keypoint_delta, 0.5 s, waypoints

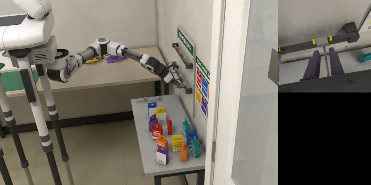R 183 849 1595, 69 72 8, 12 -1 -99, 20. Base. Camera 1093, -3 48 87, 100 7 0

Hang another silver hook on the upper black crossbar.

R464483501499500511502500491
